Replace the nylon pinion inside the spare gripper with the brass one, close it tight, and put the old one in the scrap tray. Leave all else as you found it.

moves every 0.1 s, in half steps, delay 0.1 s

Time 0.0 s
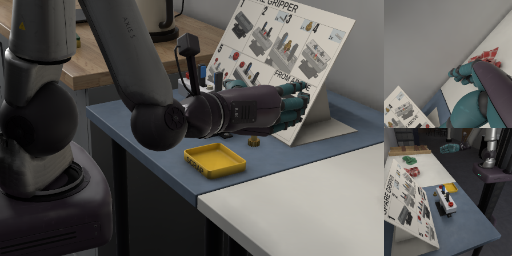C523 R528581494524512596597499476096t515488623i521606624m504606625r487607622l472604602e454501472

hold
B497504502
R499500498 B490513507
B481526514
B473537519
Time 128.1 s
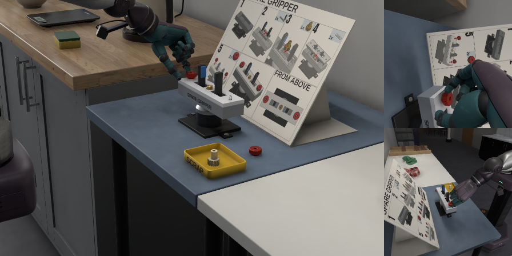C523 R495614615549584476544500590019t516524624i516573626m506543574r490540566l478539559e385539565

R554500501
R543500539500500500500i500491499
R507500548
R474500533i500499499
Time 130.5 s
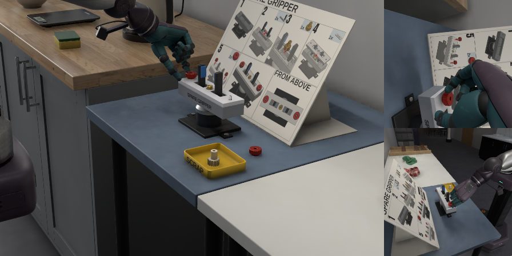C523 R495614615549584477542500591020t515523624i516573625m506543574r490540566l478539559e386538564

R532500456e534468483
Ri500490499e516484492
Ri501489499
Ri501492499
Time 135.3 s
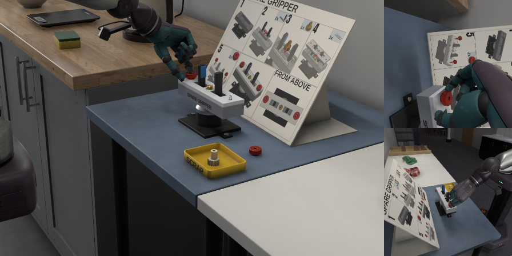C523 R497614615549584477542500591021t515523625i515576626m506543574r490540566l478539559e387537564

R547498537e535542536
R515498549i500494500
R478500533i500499500
R455498526
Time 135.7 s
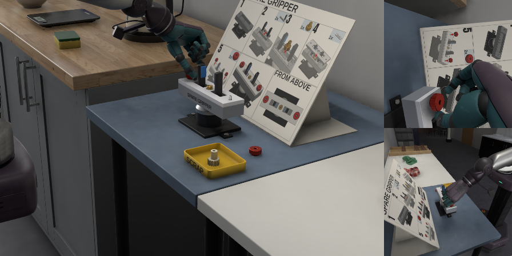C523 R503615618549584476543501590020t514522625i515570626m506543574r490540566l478539559e393540567

R453496532
R462498514t503504499
R475500485t503507499
R498498463
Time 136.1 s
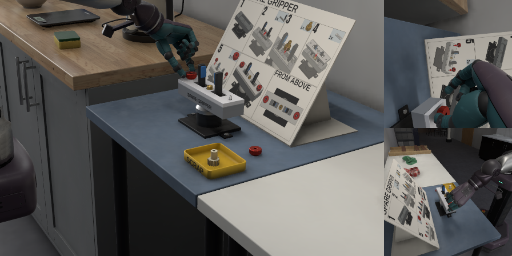C523 R496615622549584476542501591020t515521624i515571626m506543574r490540566l478539559e387544568

R516496464t500501500
R520498477t499499500
hold
hold
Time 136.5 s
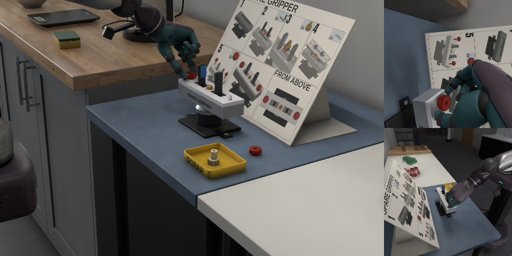C523 R498614617549584477543500590018t515523624i515571626m506543574r490540566l478539559e388540566

hold
hold
Rt500504500i500494500
hold
Rt500504500i500494500
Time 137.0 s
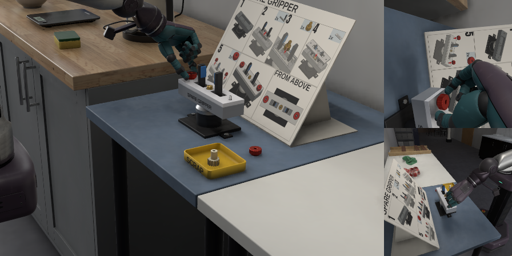C523 R498614617549584476543500590016t515524624i515568626m506543574r490540566l478539559e389540566

Rt500504500i500498499
hold
Rt500504500
Rt500503499i501494499
Rt501509497i502488497m500500497r500500498l501500498
Rt501515496i503482495r500500497
Rt501516495i502482494m500500497l501501497
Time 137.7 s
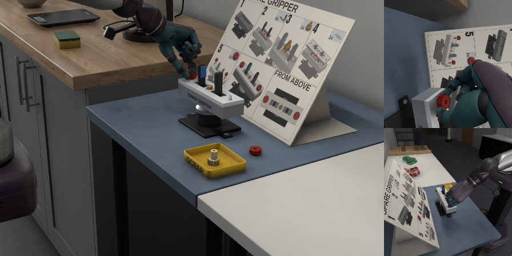C523 R498615617549584476543500590010t516529624i516565625m506543573r490540565l479539558e389540566

R500496496500506500500i502482494m500500497r500500497
R501496497500514500500t501516495m500500497r500500497l501500498
R504494498500524500500t501517495i503481494m500500497l500500498
R504494498502536499500m500500497r500500497l500500498e467586538
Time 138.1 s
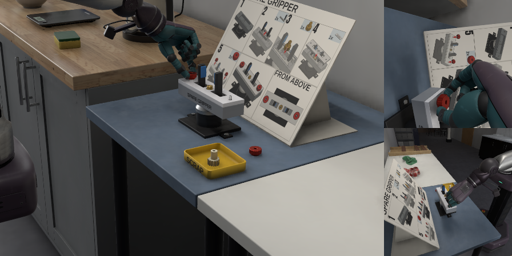C523 R498615617548584474546501589009t515530624i515564625m506543569r490540561l479540555e388542567

R504494498502544499500m500500497l500500498
R504496500502548499500m500500497r500501497l500501498
R504496500499550498500
R505496497499550498500i503480493m500500497r500501498l500501498
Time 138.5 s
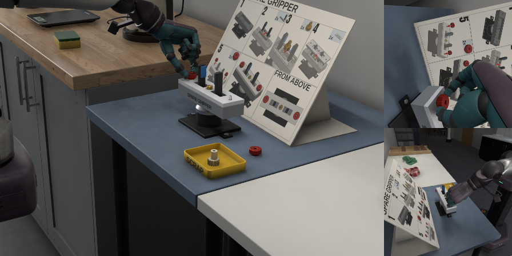C523 R498614617541584465565500576009t516530624i515564625m506543566r490541558l479540553e383556573

R507494497499548498500e516606532
R506494495499544498500e526618532
R511490490501540497500t500518494m500501499r499501499l500501499e542660531
R507492492502532499500
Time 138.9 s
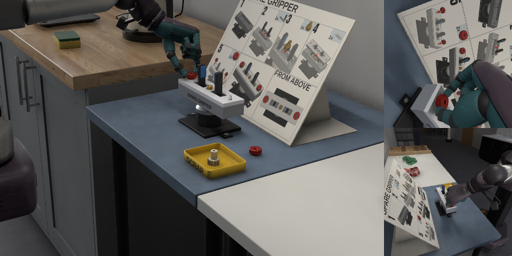C523 R499614617531584455582500557009t517530624i515564625m506543563r490541557l478541551e384573578

R501496497500522500500e584700508
R495504503t497519494i503483495m500501500r500501499e575658499
Rt501511496i502487495e556610495
Rt502512496
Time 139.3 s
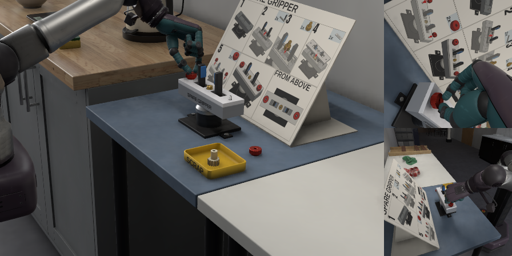C523 R500613616526584452589498545000t514537622i516556624m506545563r490542556l478542551e394600581

hold
hold
hold
hold
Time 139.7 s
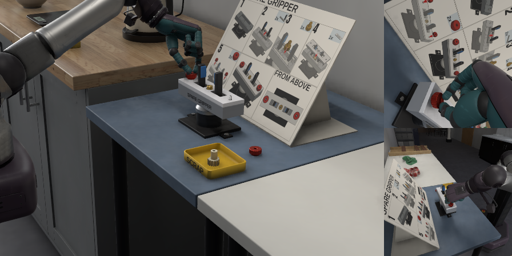C523 R500613616526584452589498545000t514538622i516557624m506545563r490543556l478542551e397605580

R495506503t502508497i502490496m500500501r500500501l500500501
R495502503500496504500t501498500i500500499m500499505r500499502
R492500502500484504500t501488502i499510501m500499509r500498505l501498504
R492500502500472504500t501485503i499513502m500499509r500498508l501498506
R493500499499460503500t500487502i499514502r500499507l500498504
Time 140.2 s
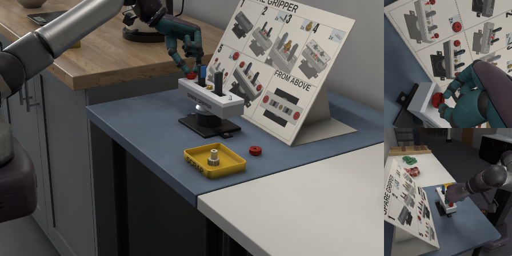C523 R499613617527584452587500549005t515532623i516561624m507544569r490541559l478541553e397605580

R495498494501456502500i500510501m500500503
R497496493501456502500i500503500m500500502r500500502l500500502
R495496494501456502500i500499500r500500502
R497500493501454502500i500497500r500500501
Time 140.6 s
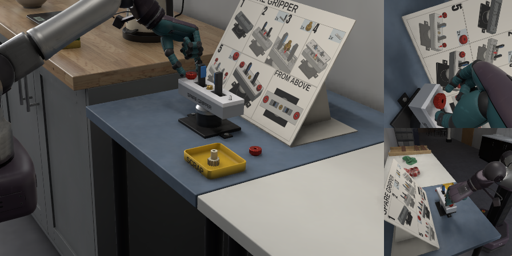C523 R498613617536584460574501568021t515523624i515573625m507543574r490540565l478540557e391605580

R495502494502454499500l501500501
R497504493502454499500e483494497
R497504493500458500500l500500501e490496498
R497502495500470500500e496494500
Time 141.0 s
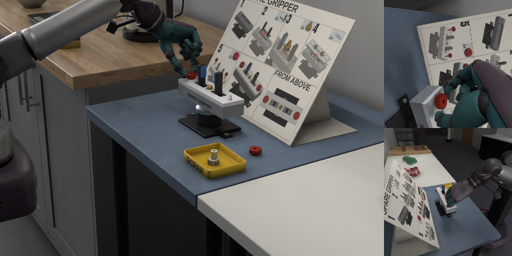C523 R498613617545584470554501584020t515522624i515571626m507543574r490540566l479540558e387603579

Rl500499501
hold
hold
hold
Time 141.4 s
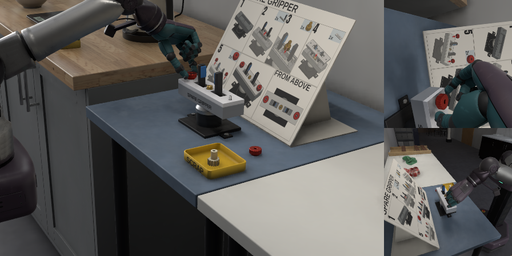C523 R498614617547584475546501589020t515522624i515571626m507543574r490540566l479539560e387603579

hold
Rt500505500i500495500
hold
Rt500505500i500495500
Rt500504500i500494500
Rt500504500i500499500
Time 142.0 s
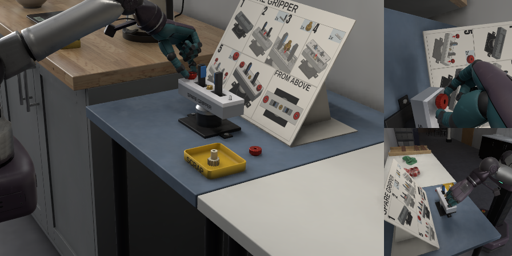C523 R498614617547584475546501589013t515527624i515567626m507543574r490540566l479539560e387603579

Rt500504500
Rt500503499i500493498
Rt501509497i502485496m500500498r500500498l500501498
Rt501516494i503478493m500500497r500500497l501500497
Rt502519494i504477493m500500497l501501497
R500500496502504499500m500500497r500500497l501501497
R501502497502512499500m500500497r500500497
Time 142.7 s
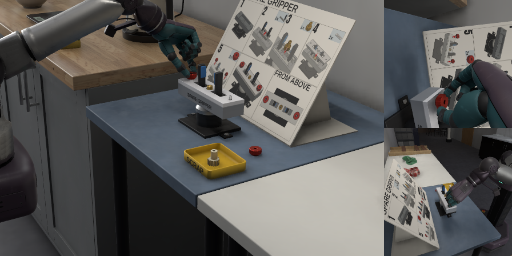C523 R498614617547584475546501589009t515530624i515564626m507544572r490540563l479539557e387602579

R504502498501524497500m500500497l500500498
R504502500499534498500m500500497r500500497l500500498
R504502500499540498500
R504502498500544500500i503479492m500500497r500501497l500501498
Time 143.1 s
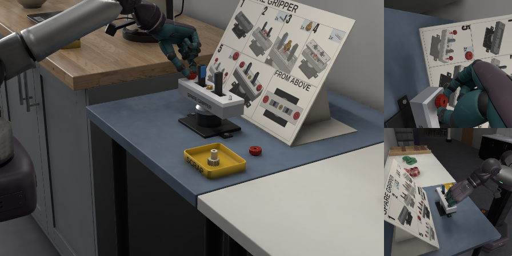C523 R498614617545584471554500584009t514530624i516564626m507544568r490540560l479540554e387603579

R504502498500546500500
R505502497500548500500t504519494m500500497r500501498l500501498
R504502498500540500500
R503502496500528500500
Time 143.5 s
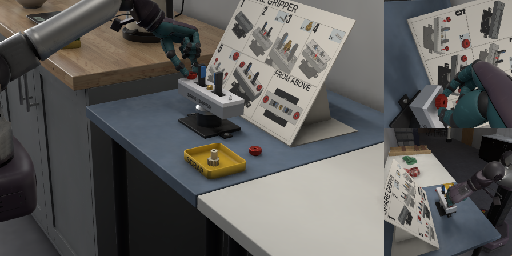C523 R499614617537584460573500569009t513530624i517563626m507544565r490541558l478541552e390604579

R502502495t506519494i501480493m500501498r499501499
R501504493500506500500t505516495
hold
Rt503511496i503483494r500501499
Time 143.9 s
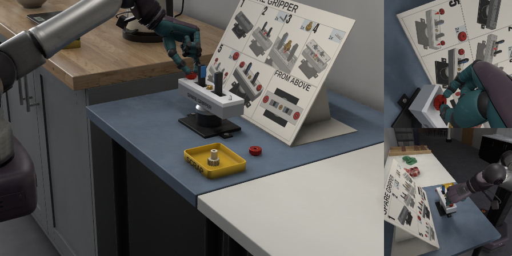C523 R499613617533584456580500560002t513536622i515561625m507545563r490542556l478541551e392604580

R499500498500500500500t502509497i502489496m500500501r500501500
hold
Rt502511496i502487495
Rt503512495i503486494
R499498498500500500500
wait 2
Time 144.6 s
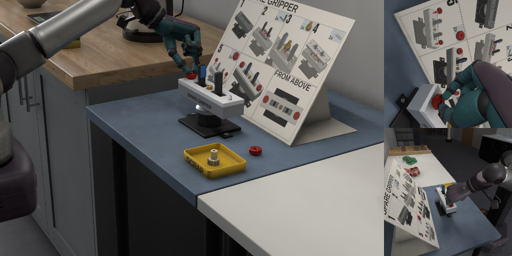C523 R500613617533584456580499560001t515535623i517557624m507545563r490543557l478541551e392604580

hold
Rr500501499
Rt501510497i501489496m500500501r500500501
Rt500501500i499500499m499501503r500498503l501499503
Rt500491501i498510501m499499508r500497508l501497505
Rt500488502i498514502m500499509r500499505l500498505
Rt501486502i499515502m500499507r500500503
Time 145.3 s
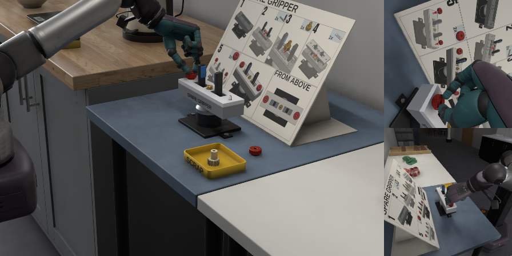C523 R499613617533584456580499560005t514532623i516561624m506544568r490540561l479539555e392604580

Rt501489501i500508500m500499503r500500502l500500502
R500498496t500497500i500502500m500500502r500500502
Ri500499500r500500502l501500502
Rt500502500r500500502
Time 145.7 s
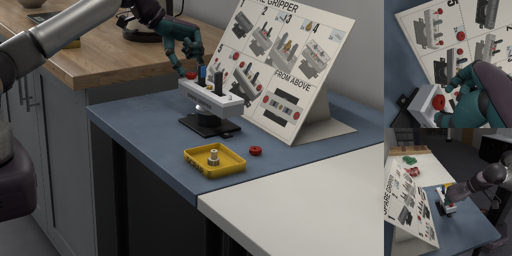C523 R499613617533584456580499560022t515521624i515572625m506543574r490541564l478539558e392604580

Rl500500502
Rt500501500l500500501
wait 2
R498490496499500503500t500493500i500507500
R498482492502500504500t500491500i500509500
R512462474508500507500
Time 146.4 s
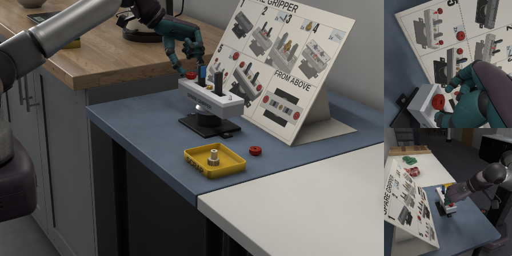C523 R499612617533584456580500560025t515519624i515575626m506544574r490540566l479539559e392604580

R528450451515502513500
R548452424526504521500t500498500
R561466402532504529500
R566484393535504532500e556426511
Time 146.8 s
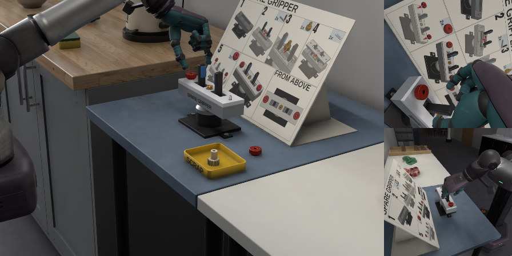C523 R503606610525590464581501559034t515513624i515580625m506544574r490540566l479539559e394597581

R566496393538506533500
R562506399538506533500
R560512402540506532500
R557516406542506531500e591434491
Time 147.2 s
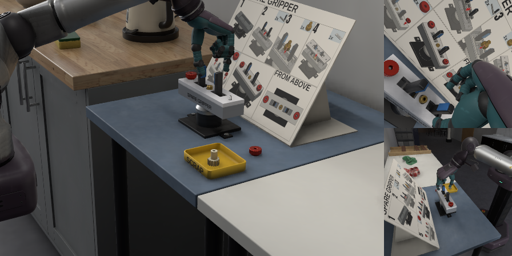C523 R513606594507598483582504557034t515513624i515580625m506544574r490540566l479539559e404584583

R557520406542508531500e598442486
R555524407543508528500e606450480
R555528407543506526500
R553536408545506525500
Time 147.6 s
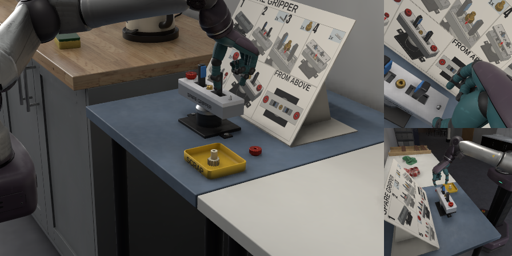C523 R522610580490599506584505555034t515513624i515580625m506544574r490540566l479539559e419574581

R553546408546506522500
R551558409546506522500e627482450
R550570414544506521500e627500445
R539576430536504518500e609514450
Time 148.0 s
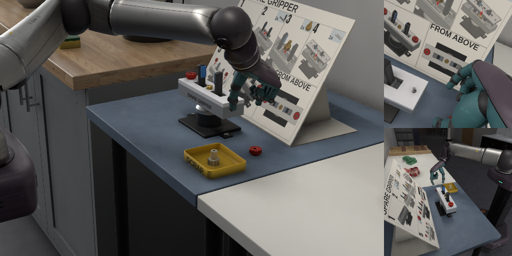C523 R530617567479593531585502553034t515513624i515580625m506544574r490540566l479539559e438568574

R528574449528504516500e585522459
R516562468519502511500e558526472
R507546481512502507500
R502528490
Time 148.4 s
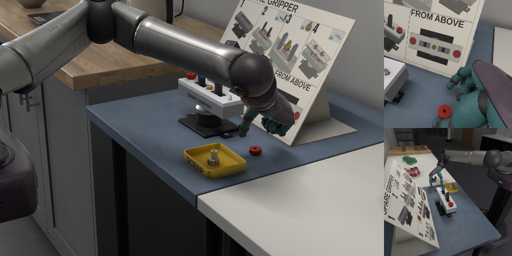C523 R534628560472585545586501552034t515513624i515580625m506544574r490540566l479539559e453571567

hold
hold
hold
hold
R499508498t500506500i500495500
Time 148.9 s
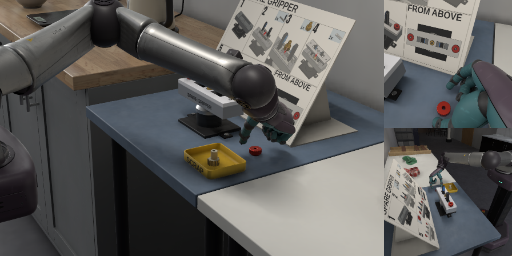C523 R534631559471584546586501551034t515513624i515580625m506544574r490540566l479539559e455572566

R499518498
R498528496502500499500i500495500
R496532497501500497500t500504500i500495500
R496530497t500504500i500495500
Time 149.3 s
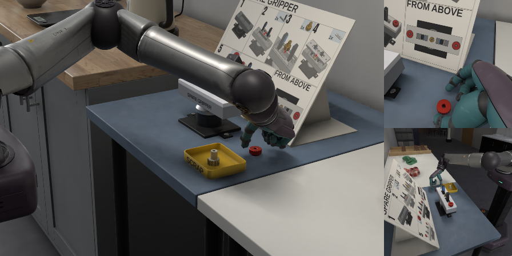C523 R534634559471584547586501551026t515519624i515575626m506544574r490540566l479539559e456573566

R499524498t500504500i500495500
Rt500504500i500495500
Rt500504500i500495500
Rt500504500i500495500
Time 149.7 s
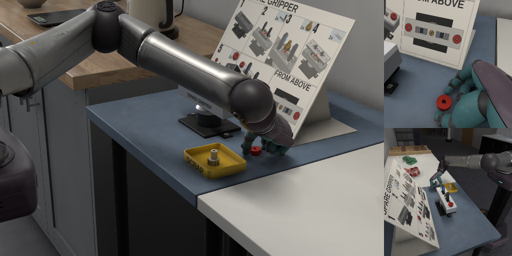C523 R534638559472584547586500551018t515523624i515569626m507544574r490540566l479539559e456575566

Rt500504500i500495500
Rt500505500i500494500
Rt500505500i500494500
Rt500503499i500496499
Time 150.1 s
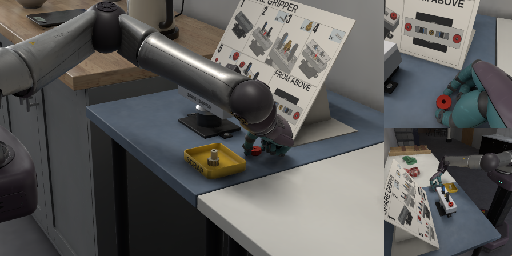C523 R534638559472584547586500551012t515527625i515564626m507544574r490540566l479539559e456575566

Rt500508498i501491497m500500498r500500498l500501499
Rt501513496i502486495m500500497r500500497l501500497
Rt501515496
R499490498t501516496i502486496m500500497r500500497l501501497
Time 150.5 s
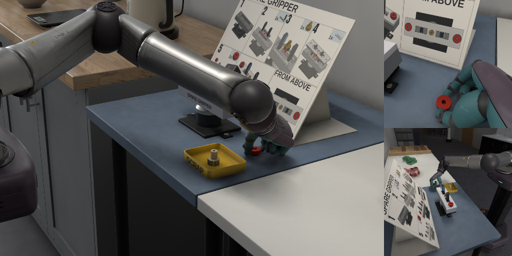C523 R534638559472584547586500551011t515527624i515562625m507544572r490540564l479539558e456575566

R499482498m500500497r500500497l501501497
R499476498m500500497e496496502
R499478498m500500497r500500497l500500498
R499484498
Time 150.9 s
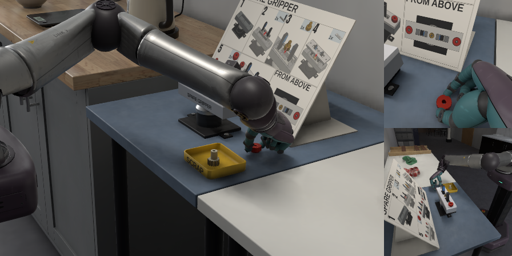C523 R534636559472584546586500551010t515528624i515563626m507544569r490540561l479540554e456575566

Ri502485495m500500497r500501497l500500498
hold
Rm500500497r500501498l500501498
hold
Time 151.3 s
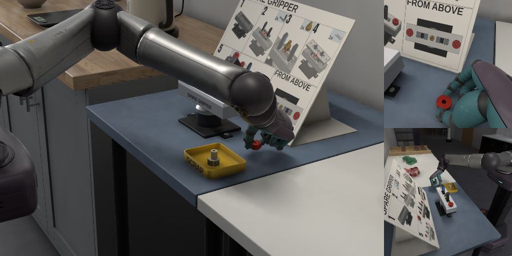C523 R534634559472584546586500551010t515528624i515563626m507544565r490541557l479540552e455574567

Rm500501497r499501499
R499492498
R497482499
R494460505500496500500r500501499l500501500
R490436516500492500500
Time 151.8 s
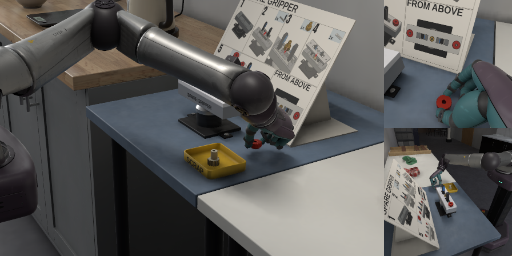C523 R534633559472584547586500551011t515528624i515563626m507545563r490542557l478541551e455574567

R481416534500488500500e476460505
R470404552501484502500e463456511
R459408567499482503500e452460516
R453416574499480503500
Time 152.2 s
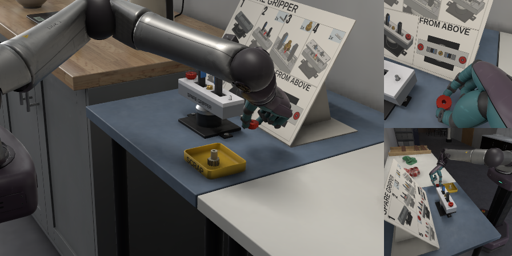C523 R532622564469584545583500556011t515528624i515563626m507545562r490543556l478542551e452568567

R453434574498484501500
R457454567500488500500
R467476551500492500500
R478496533501494502500
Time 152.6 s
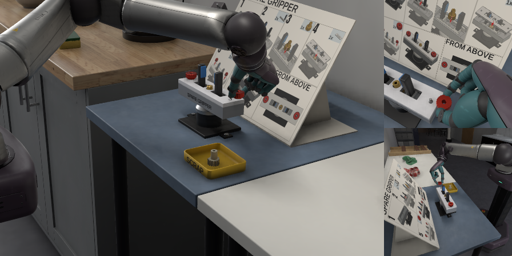C523 R524611576465584541577501563011t515528624i515563626m507545562r490543556l478542551e443562570

R488506517
hold
hold
hold
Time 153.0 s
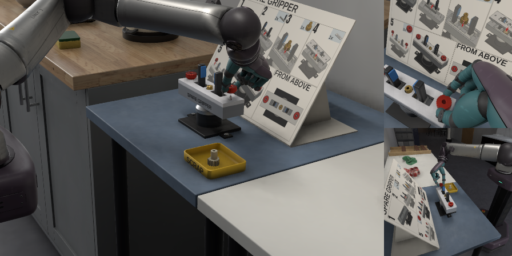C523 R522610580463584540576502565011t515528624i515563626m507545562r490543556l478542551e440561571

hold
R498500496504500498500
R500502496507500497500
R500504496510500497500
R500506496e505512502
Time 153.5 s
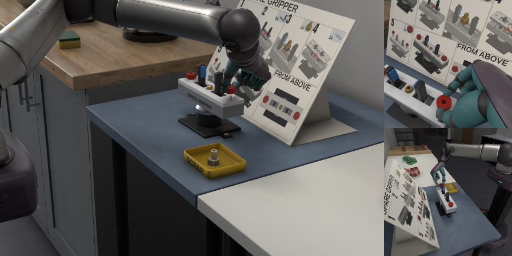C523 R521611580464583541576500565011t515528624i515563626m507545562r490543556l478542551e440561571

R498508496e504512503
R498510496
R499510498500500500500
R499512498
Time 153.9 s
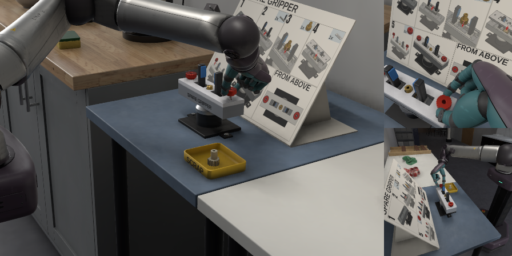C523 R522612580464582544576498565011t515528624i515563626m507545562r490543556l478542551e441563572

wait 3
Rt501511497i502489497
Rt500504499i500496499
Rt500499500i500501500
Rt500497500i500503500
Rt500495500i500505500
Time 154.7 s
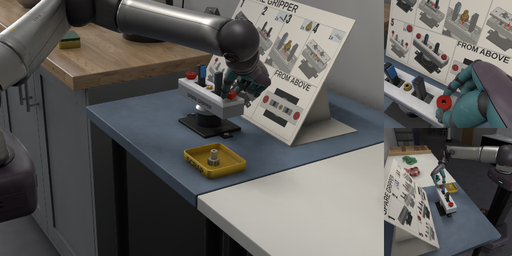C523 R522614580464582544576498565012t515527624i515564626m507545562r490543556l478542551e441563572

Rt500494500i500508500m500499505r500500503l501498502
Rt500497500i500506500m500499506r500499504l500499503
Ri500503500m500500506r500498507l501498505
R497498499t500501500m499500506r500499504l500499503
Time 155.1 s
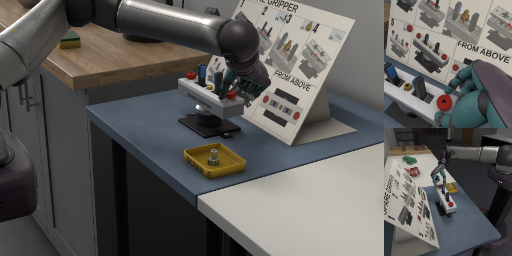C523 R521614580464582544576498565021t515522625i515571626m507544566r490542558l478541553e441563572

R487498506497500499500i500499500m499500505r500501503l501498503
R477498513493500499500m500499504r500500502l501499503
R461498503m500500502r500500502
R458498487m500500502
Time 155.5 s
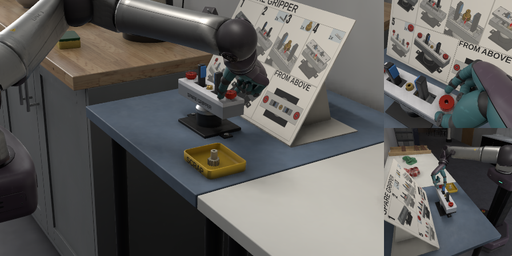C523 R520614581464583543576499565020t515522625i515571626m506544573r490542563l479539557e439563573

R484500477r500499501l500500501
R518498473r500499501e525506492
R532500460i500498499e542510486
R533500449r500500501
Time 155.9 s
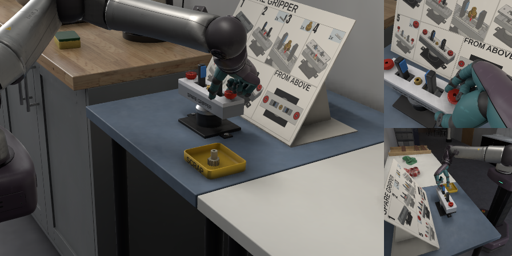C523 R516614580464584541575500566021t515522625i516573626m506544574r490541565l479538559e436562573

R547498477i499494499r500500501
R559498516i500490499
R534498539
R495500540i500499500e483506510
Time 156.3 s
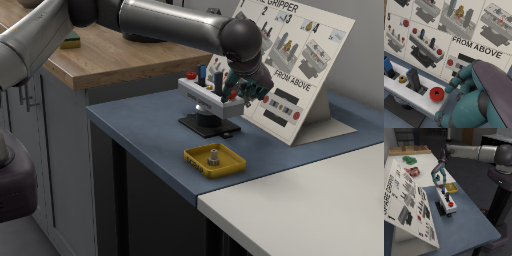C523 R524614576464584541576500565020t515522625i515571625m506544574r490540566l479538559e444563571

R473498542i500501500e462504518
R468498544t501501500i500502500e459506520
R452500516
R440500478t505507499
